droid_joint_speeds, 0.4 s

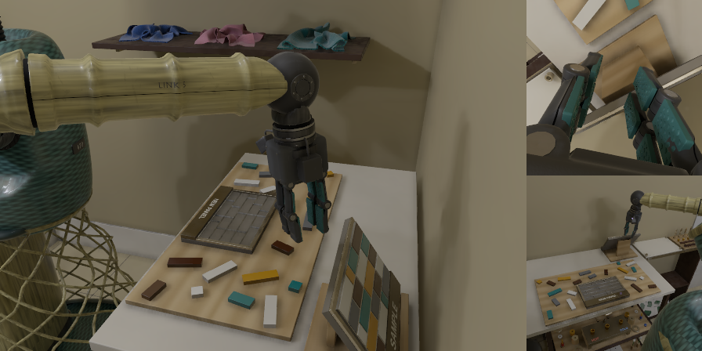R joints 128 50 54 90 -72 -80 -90, 819 -392 224, 12 -3 -99, 85 52 9, 36. Torso joints 587. Base. Camera 835 -987 617, -12 88 -46, 99 13 -2

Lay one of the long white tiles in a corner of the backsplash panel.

[-0.10, 0.15, -0.17, 0.33, -0.07, 0.19, 0.85, 0.68, -0.001, 0.000, 0.000, 0.000]
